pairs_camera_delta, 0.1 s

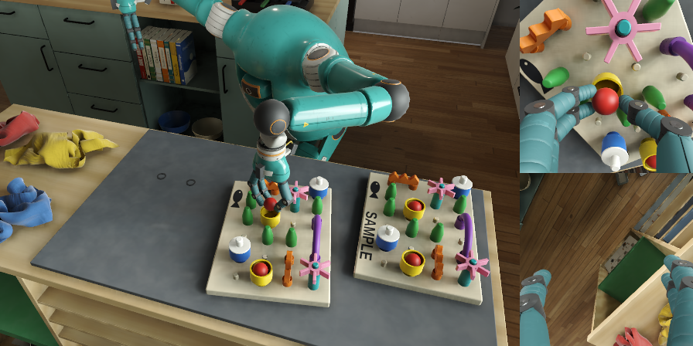R -429 -461 1478, 2 76 64, 39 59 -71, 126, tips 0 -75 146, 12 74 147, -12 74 147. L 25 68 1008, 1 75 66, 72 45 -52, 24, tips 0 21 145, 12 -19 146, -12 -20 146. Base. Camera 1661, -2 -76 -65

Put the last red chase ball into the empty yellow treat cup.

L: position x=-1 y=+4 z=+2 grip=-14 thumb thumb_x=+0 thumb_y=-12 thumb_z=-4 index index_x=+0 index_y=+8 index_z=-3 middle middle_x=+0 middle_y=+9 middle_z=-3
